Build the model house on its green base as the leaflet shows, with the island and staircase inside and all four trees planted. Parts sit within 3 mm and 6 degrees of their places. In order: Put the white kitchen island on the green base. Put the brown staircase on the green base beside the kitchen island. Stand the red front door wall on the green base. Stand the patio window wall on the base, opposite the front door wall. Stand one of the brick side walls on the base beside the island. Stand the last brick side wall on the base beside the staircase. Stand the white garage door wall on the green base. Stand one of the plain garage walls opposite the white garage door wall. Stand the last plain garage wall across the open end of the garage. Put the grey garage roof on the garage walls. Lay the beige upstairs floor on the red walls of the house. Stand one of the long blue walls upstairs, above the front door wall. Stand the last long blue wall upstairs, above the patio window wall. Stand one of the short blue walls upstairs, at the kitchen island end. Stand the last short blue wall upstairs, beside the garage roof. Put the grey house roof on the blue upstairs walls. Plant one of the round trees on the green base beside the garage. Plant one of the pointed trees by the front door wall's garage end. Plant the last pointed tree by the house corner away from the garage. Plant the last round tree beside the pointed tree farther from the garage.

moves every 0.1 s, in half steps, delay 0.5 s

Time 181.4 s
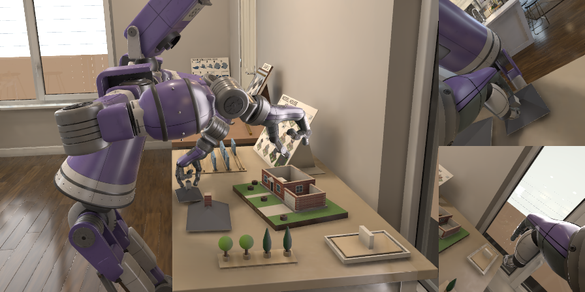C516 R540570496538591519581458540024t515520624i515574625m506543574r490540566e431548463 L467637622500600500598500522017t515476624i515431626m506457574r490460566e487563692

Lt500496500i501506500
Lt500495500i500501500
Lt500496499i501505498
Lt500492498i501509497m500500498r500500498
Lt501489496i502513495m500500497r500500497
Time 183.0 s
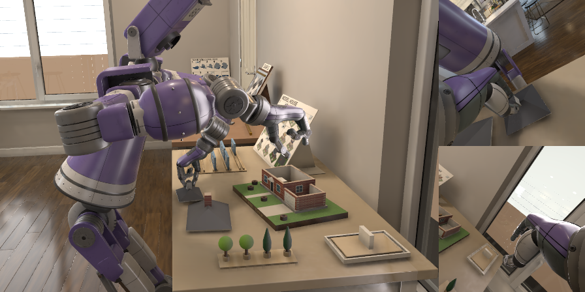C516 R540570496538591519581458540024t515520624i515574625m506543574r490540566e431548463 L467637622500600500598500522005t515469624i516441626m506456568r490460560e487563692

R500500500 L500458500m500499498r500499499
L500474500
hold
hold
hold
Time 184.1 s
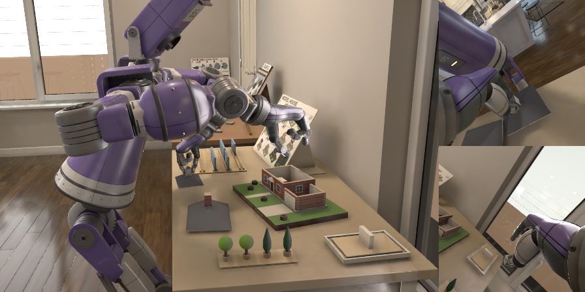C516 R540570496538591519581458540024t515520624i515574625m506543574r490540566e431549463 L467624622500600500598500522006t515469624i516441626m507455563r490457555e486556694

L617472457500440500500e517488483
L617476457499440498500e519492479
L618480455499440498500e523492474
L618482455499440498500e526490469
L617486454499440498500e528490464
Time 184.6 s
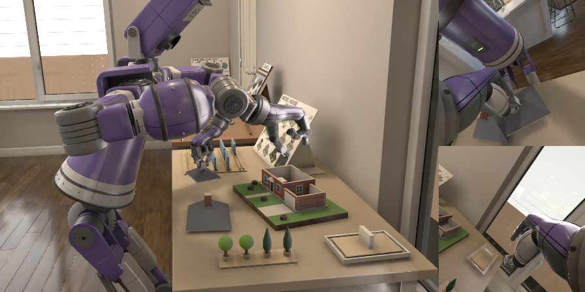C516 R540570496538591519581458540024t515520624i515574625m506543574r490540566e431549463 L483616616500600500588500548006t515469624i516441626m507455563r490457555e488551692

L617488454499440498500e528490462
L618490455500438497500e530488455
L617498457500440497500e531490449
L618502455499438496500e533490442
L608510459500444497500e529494440
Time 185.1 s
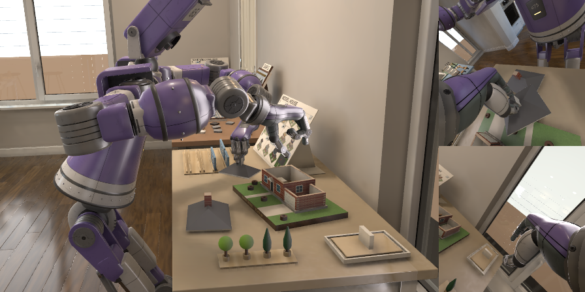C516 R540570496538591519581458540024t515520624i515574625m506543574r490540566e431548463 L519609603499600500543501590006t515469624i516441626m507455563r490457555e496547683

L592518464500452497500e526498440
L565528475500466497500t502488497e517506455
L537534485500480497500e512512470
L516524495
L504508499500498497500
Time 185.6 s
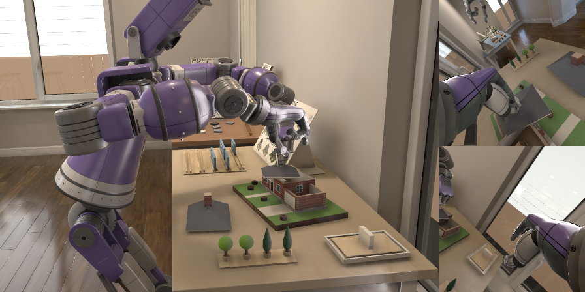C516 R540570496538591519581458540024t515520624i515574625m506543574r490540566e431549463 L548608592499600499492501600006t515469624i516441626m507455563r490457555e503545672

hold
hold
hold
hold
hold
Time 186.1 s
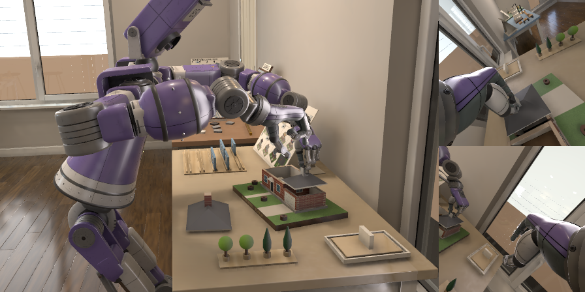C516 R540570496538591519581458540024t515520624i515574625m506543574r490540566e431549463 L563614586500600499466501594006t516469624i516441626m507455563r490457555e508547661

L498514501499502498500
L500526503499504498500
L501522502
hold
hold
hold
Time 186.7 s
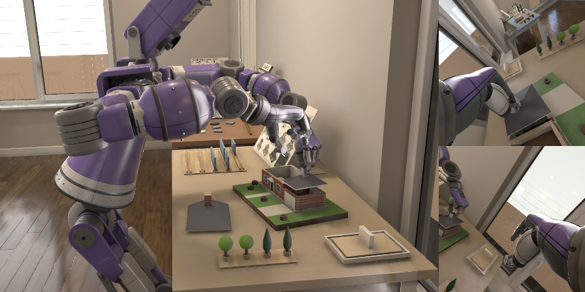C516 R540570496538591519581458540024t515520624i515574625m506543574r490540566e431549463 L563614586501600499466501594006t516469624i516441626m507455563r490457555e508547661

hold
L500504500
L500508500503502500500
L499510498
L499510498
hold
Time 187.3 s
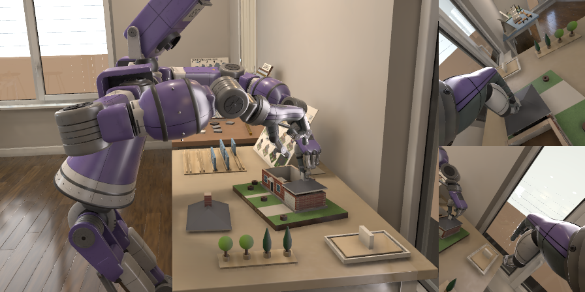C516 R540570496538591519581458540024t515520624i515574625m506543574r490540566e431549463 L563618586501600499467502594006t516469624i516441626m507455563r490457555e508550661

hold
hold
L500500500
hold
hold
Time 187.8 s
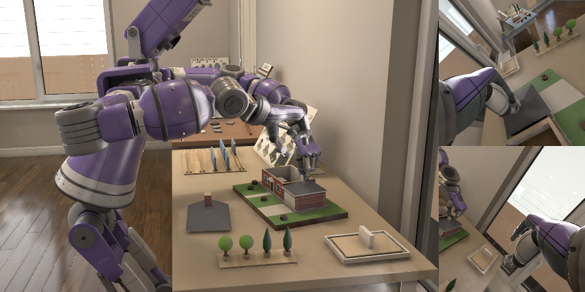C516 R540570496538591519581458540024t515520624i515574625m506543574r490540566e431549463 L563620586501600500468501595006t516469624i516441626m507455563r490457555e508551660

Lt501493498i501506498
Lt499500500i500501500
Lt500501500i500499500
Lt500502500i500499500
Lt501502500i500498500
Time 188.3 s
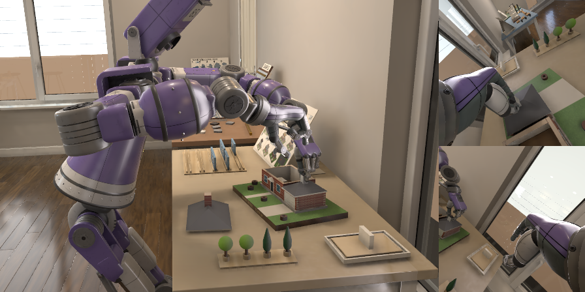C516 R540570496538591519581458540024t515520624i515574625m506543574r490540566e431549463 L563620586501600500468501595006t516469624i516441626m507455563r490457555e508551660

Lt500502500
Lt500501500
Lt500499500i500498500m500500502r500502504
Lt499501500i499496500m500501507r500503506
Lm500501505r500502508
Lm500501507
Lm500500505r500500504
Lm500500505
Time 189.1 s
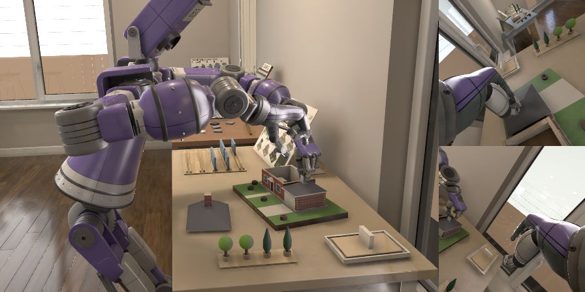C516 R540570496538591519581458540024t515520624i515574625m506543574r490540566e431549463 L563620586501600500468501595011t516472625i516438626m507455563r490457555e508551660

Lr500500502
L500492500
L500480500
L500460500
L500440500e498462507
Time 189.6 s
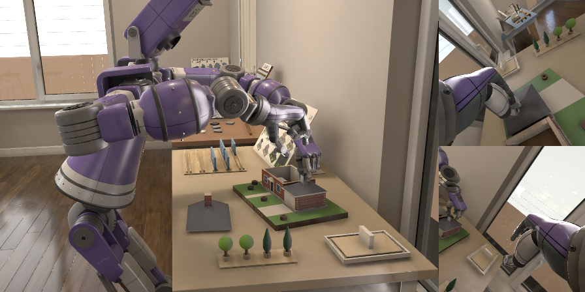C516 R540570496538591519581458540024t515520624i515574625m506543574r490540566e431549463 L563620586501600500468501595013t515473625i515434626m507457571r490460564e508551660

L500440500e497462505
L498466501e500478500
L500488500e500494500
hold
hold
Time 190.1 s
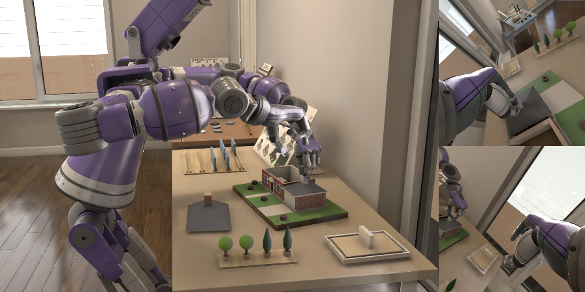C516 R540570496538591519581458540024t515520624i515574625m506543574r490540566e431549463 L563614586501600500468501595013t515473625i515434626m507456574r490460566e508546661

hold
hold
Rt500498501i500502501m500500501 L500500500
Rt500492502i501509502m499501511
Rt500483501i501519501m498510531
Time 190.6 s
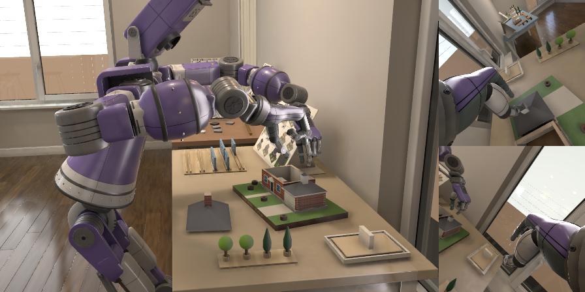C516 R540570496538591519581458540024t515520624i515574625m506543574r490540566e431549463 L563607586501600500468501595013t515473625i515434626m507456574r490460566e507543662

Rt500477499i506524499m499537546
Rt500477497i505521497m499558538
Ri506512498m502552518
Rt500492498i504506498m502525502
Rm501510499
Ri501500500
Rt500499500m500503500
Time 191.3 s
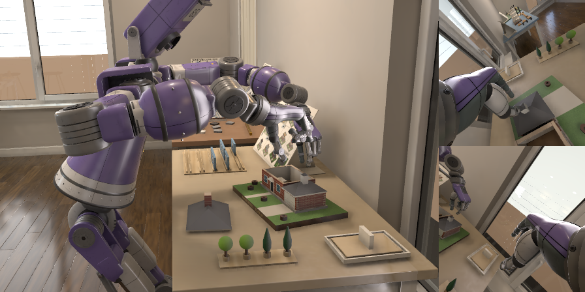C516 R540570496538591519581458540066t515500625i519597626m504565617r490540566e431549463 L563607586501600500468501595013t515473625i515434626m507456574r490460566e507543662

hold
hold
hold
hold
hold
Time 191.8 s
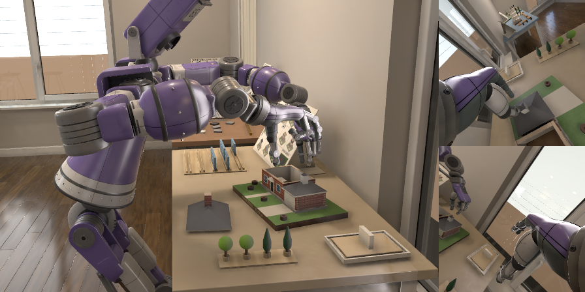C516 R540570496538591519581458540096t515488623i524604625m506606625r490540566e431549463 L563607586501600500468501595013t515473625i515434626m507456574r490460566e507543662

R520516509498504504500t500507501i500496500m500495500 L490490526497494500500
R545534520495506509500t500509501i500492500m500492500 L479482556494486499500
R565552532493508513500t500513501i500489500m500488500 L470474584492480496500e454468592
R577564538493512516500t500514500m500488500 L464470599489476496500e438464602
R581570540494514518500t500513500i500491499m500488500 L459466605489474496500e424468603
R583570538493512516500t500513500i500488500m500488500 L458466607490474498500e413478599
R583572538493512516500t500515500i500488500m500488500 L459464605491474495500e409482587
R581576537494514518500t500513500i500488500m500488500 L458468607491474495500
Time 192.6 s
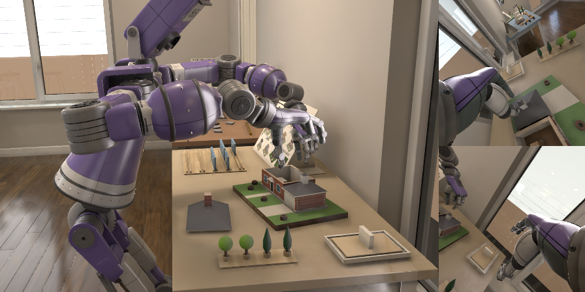C516 R544573498535592516584461539092t515494624i524599626m506602625r490540566e437547463 L561605592502600498463503593013t515473625i515434626m507456574r490460566e504541669

R581576537493514516500t500501500i500496500m500495500 L459464605491474495500
R579578537493512516500t500503500i500497500m500498500r500500499 L459468605493476495500
R575582535494510515500t500499500i500498500m500498500r500499500 L459468605493476495500
R572584532496510514500t500503500i500495500m500495500r500500501e589524565 L458466607492474494500e383528543
R561580528497510513500t500501500i500499500m500499500r500500501 L458466607494474492500
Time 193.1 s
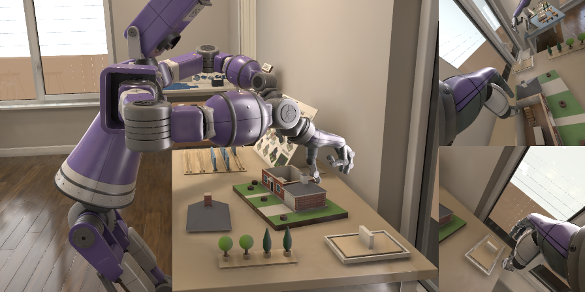C516 R565592508521597508592478531053t515514624i524582625m506582625r490540566e465549465 L550596620509599490443513581013t515473625i515434626m507456574r490460566e483534695

R549570522498508510500t500509499i500496500m500497499r500501499 L458466607494474492500
R529556510497506505500t500501500i500498500m500498500r500500499 L459468605494474492500
R517542505t500504500i500497500m500497500 L459466605495474491500
R506522501t500498501i501500500m500499501r500500501 L458466604495474491500
R501506502500500500500i500501500 L458466604497474493500e425550487
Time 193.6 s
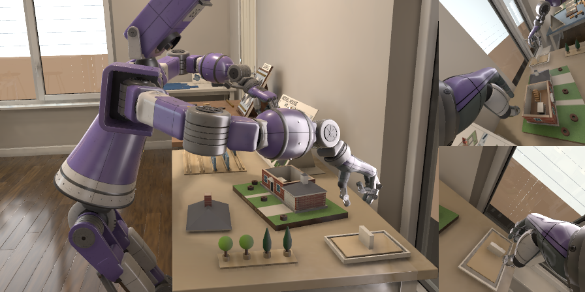C516 R585614518505600502597494522039t515520624i524574625m506574625r490540566e492555480 L539587648519597485426524563013t515473625i515434626m507456574r490460566e452539712

R500500500t500498500i500501500 L461466604497474493500e438550484
L461470598495476491500
L469476579498480491500
L477482557499486496500
L489490527
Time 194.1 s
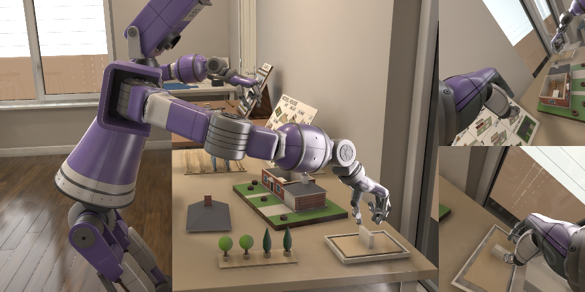C516 R593628521500600500598500517031t515524624i524571625m506571625r490540566e501561490 L528577676531594485416535541013t515473625i515434626m507456574r490460566e423552714

L498498510500498500500
hold
L502500499
R500502500
R499512498500502500500
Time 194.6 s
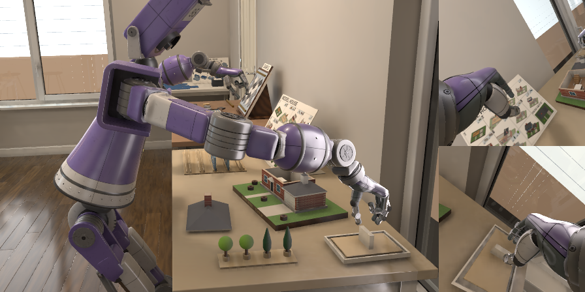C516 R593628521500600500598500517034t515522624i524571625m506571626r490541566e501561490 L519570700541591489412542523013t515473625i515434626m507456574r490460566e409562710

R497524500500504500500
R497536500
R500540500
R500534500
R501522502
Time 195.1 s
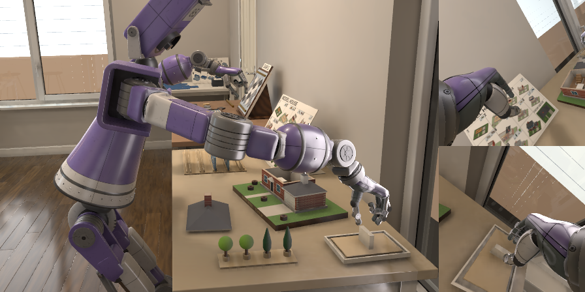C516 R593629521500600500599500517034t515522624i524571625m506571626r490541566e501561490 L519569701541591489412542522013t515473625i515434626m507456574r490460566e409562710

hold
hold
hold
Rt500505500i500495500m500494500
hold
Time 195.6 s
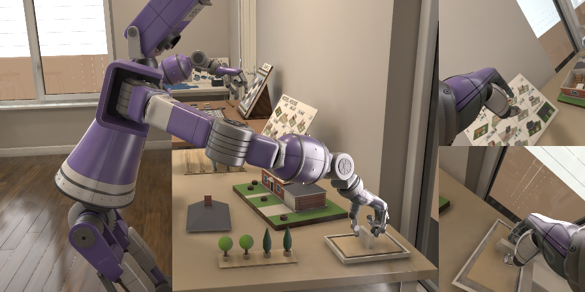C516 R592637521500600500599500516034t515522624i524571625m506571626r490541566e502565492 L519569701541591489412542522013t515473625i515434626m507456574r490460566e409562710

Rt500505500i500495500m500494500
Rt500504500i500495500m500494500
Rt500504500i500495500m500494500
Rt500504500i500495500m500494499
Rt500504500i500495500m500494499
Rt500504500i500495500m500494500
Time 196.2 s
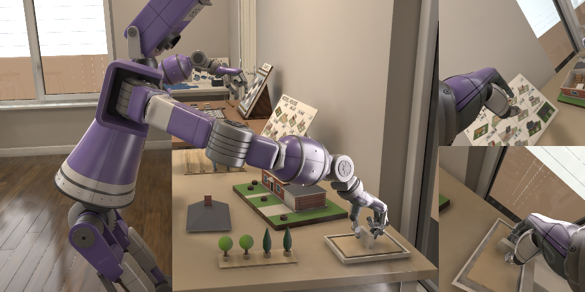C516 R592638521500600500599500516024t515527624i524567625m506565626r490541566e502566492 L519569701541591489412542522013t515473625i515434626m507456574r490460566e409562710

Rt500504500i500495500m501500500
Rt499500500i500494500
R499502498t500501500i500497500m500499499
Rt501509497i499496498m499494498r500500499
Rt502517494i498493496m499490496r500500497
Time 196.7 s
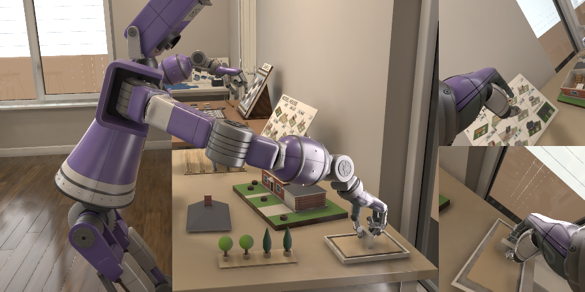C516 R592638521500600500599500516012t515532624i524560626m506558625r490541566e502565492 L519569701541591489412542522013t515473625i515434626m507456574r490460566e409562710

Rt502522492i498491496m499489496
Rr500500497
R500494500t502520493r500500497
R500486500m500490495
R501474502r500500497
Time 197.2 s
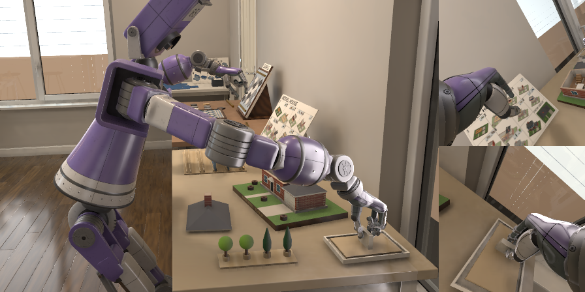C516 R592638521500600500599500516008t515533624i524556626m506556625r490541566e502566492 L519569701541591489412542522013t515473625i515434626m507456574r490460566e409562710

R501462502e501476492
R500454500r500501497
R500450500
R500462500
Rr500501498
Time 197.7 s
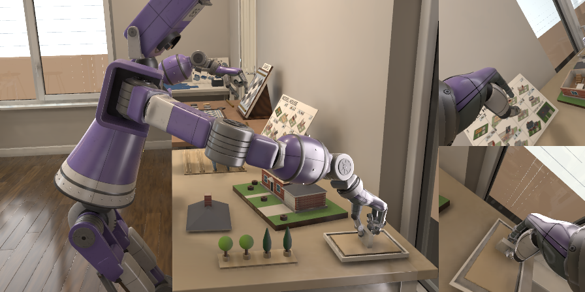C516 R592635521500600500599500516007t515534624i524556625m506556626r490541561e502564491 L519569701541591489412542522013t515473625i515434626m507456574r490460566e409562710

R500498500
hold
R500498500
hold
hold
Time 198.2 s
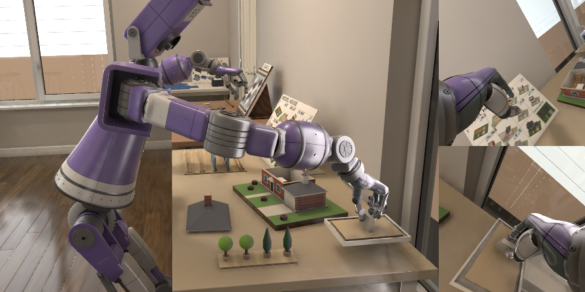C516 R592625521500600500599500516007t515534624i524556625m507556626r490542558e501560489 L519569701541591489412542522013t515473625i515434626m507456574r490460566e409562710

hold
R498474510500496500500
R492446522500488500500
R482430548500476500500
R471430572500464500500
R465438590499454498500
R463446597499450498500e510478510
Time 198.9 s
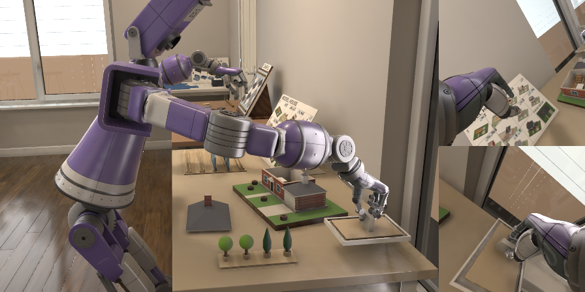C516 R592625521500600500599500516007t515534624i524556625m507556626r490542556e501559489 L519569701541591489412542522013t515473625i515434626m507456574r490460566e409562710

R462456603500448500500e517482517
R461462604500446500500e523490525
R458470607500446500500e527496530
R461470604500446500500e530496537
R459478608501444502500e533500548
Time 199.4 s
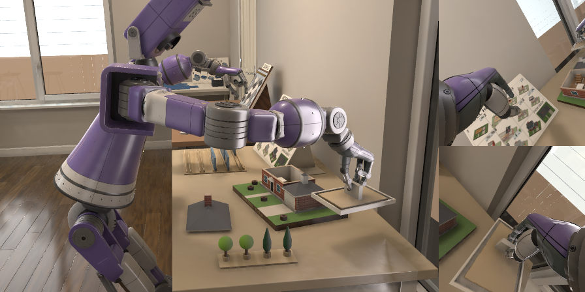C516 R585606541501600499587499549007t515534624i524556625m507556626r490542556e501553488 L519569701541591489412542522013t515473625i515434626m507456574r490460566e409562710

R461482607500446500500e533502553
R459488608502446499500e536504561
R459494608502446499500e537508568
R459496608502444499500e536510579
R459506608500444500500e532512587
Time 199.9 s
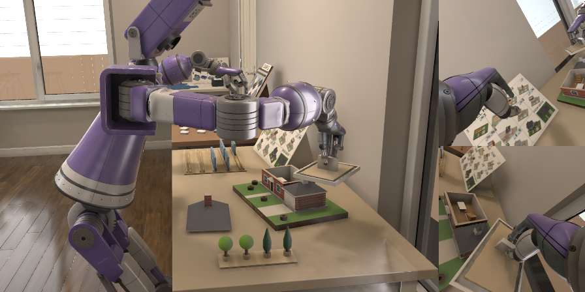C516 R575598567502600499556499583007t515534624i524556625m507556625r490542556e507551495 L519569701541591489412542522013t515473625i515434626m507456574r490460566e409562710

R461518607500446500500e529518595
R461532601500448500500e520524597
R467542583502456499500e511526586
R477552560502470499500e505526566
R487552534502482499500
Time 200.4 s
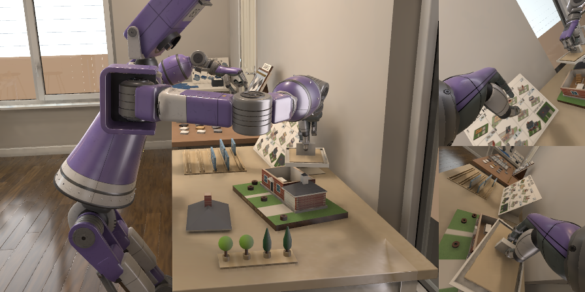C516 R563596596503600501507499600007t515534624i524556625m507556626r490542556e516553512 L519569701541591490412542522013t515473625i515434626m507456574r490460566e409562710

R494540515500492500500
R498522504
hold
hold
hold
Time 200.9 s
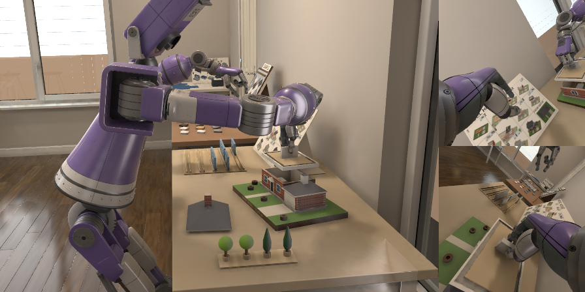C516 R555607619502600503468498595007t515534624i524556625m507556626r490542556e521559536 L519570701541591490412542522013t515473625i515434626m507456574r490460566e409562710

Rm499489494r500501499
hold
hold
R500516500502500499500
R500530500502498499500
R500524500
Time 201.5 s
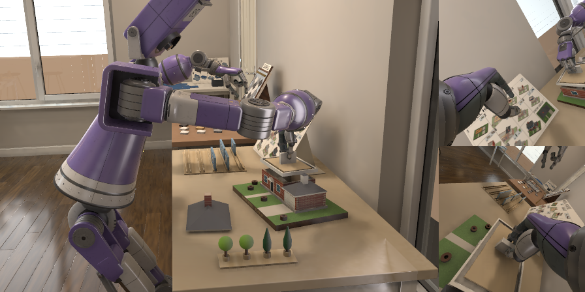C516 R554612620502600503466498594007t515534624i524556625m507556626r490542556e520562539 L519569701541591489412542522013t515473625i515434626m507456574r490460566e409562710

hold
hold
hold
hold
R500504500
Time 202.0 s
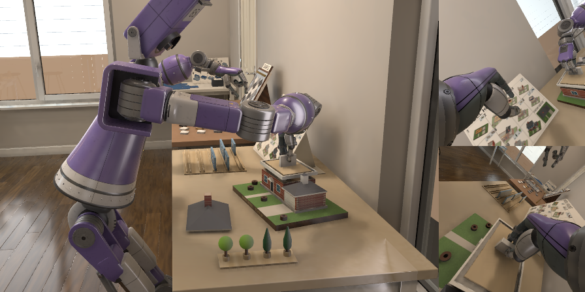C516 R554616620503600503465498594007t516534624i524556625m507555625r490543555e520564539 L519569701541591489412542522013t515473625i515434626m507456574r490460566e409562710

R500508500
R498510501497500500500
R498508501
hold
hold
hold
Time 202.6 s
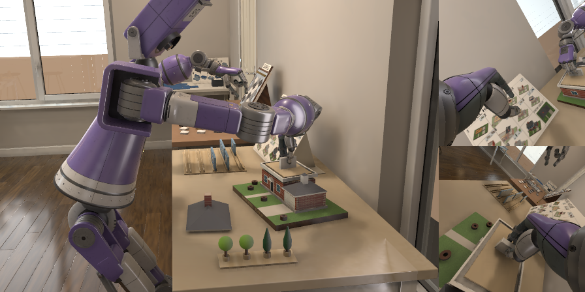C516 R554616620503600503465498594007t516534624i524556625m507555625r490543555e520565539 L519569701541591489412542522013t515473625i515434626m507456574r490460566e409562710

hold
hold
Rt501515495i498494497m499492495
Rt501511496i498496498m499493496
Rt501509498i499497499m499494497
R500500500t501506498i500498499m499496498
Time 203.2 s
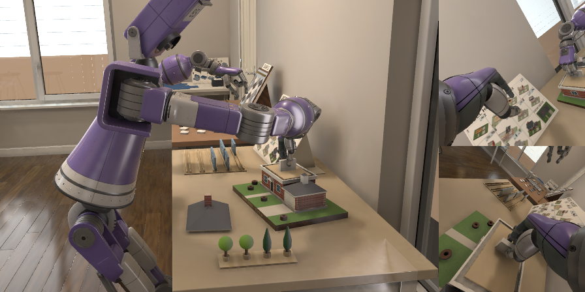C516 R554618620503600502465499594007t516534624i524556625m507555625r490543555e520565540 L519569701541591489412542522013t515473625i515434626m507456574r490460566e409562710

Rt500502500i500499500m500499500
Rt499500500i500500499m501500500
R500500500t500499500i500501500m501501500
Rt500499500i500502500m500502500
hold
Rt500499499i500502500m500502499
